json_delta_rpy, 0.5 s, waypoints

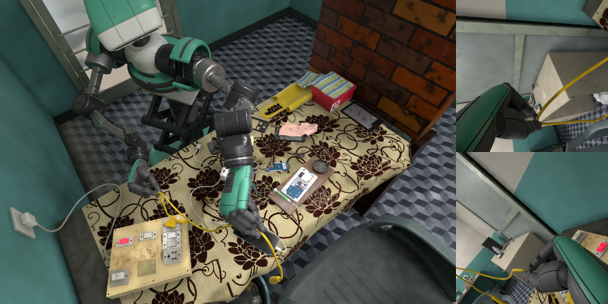R 572 351 214, 14 99 -5, 99 -14 0, 0, tips 16 41 124, 17 52 126, 6 45 63, -10 43 56, -22 42 51. L 612 689 385, 17 73 -67, -98 20 -3, 0, tips 16 -38 126, 17 -54 126, 6 -45 62, -10 -43 56, -22 -42 51. Camera 799 755 937, -50 -30 -81, -44 90 -7

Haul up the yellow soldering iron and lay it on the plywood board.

{"right": {"position": {"x": 8.3, "y": 25.2, "z": 5.1}, "rotation": {"roll": -0.1, "pitch": 0.2, "yaw": 0.3}, "thumb": {"thumb_x": 2.4, "thumb_y": 26.5, "thumb_z": -12.5}, "index": {"index_x": 4.9, "index_y": -26.2, "index_z": -13.2}, "middle": {"middle_x": 0.0, "middle_y": -0.2, "middle_z": -0.3}, "ring": {"ring_x": -0.1, "ring_y": 0.2, "ring_z": -0.1}, "little": {"little_x": 0.6, "little_y": -0.4, "little_z": 0.2}}, "left": {"position": {"x": -2.3, "y": -4.5, "z": 72.4}, "rotation": {"roll": 10.9, "pitch": -1.9, "yaw": -1.8}, "thumb": {"thumb_x": 1.4, "thumb_y": -25.7, "thumb_z": -9.9}, "index": {"index_x": 3.1, "index_y": 22.4, "index_z": -10.0}, "middle": {"middle_x": 0.0, "middle_y": 0.0, "middle_z": -0.1}, "ring": {"ring_x": -0.1, "ring_y": -0.3, "ring_z": -0.1}, "little": {"little_x": 0.4, "little_y": 0.0, "little_z": -0.1}}}
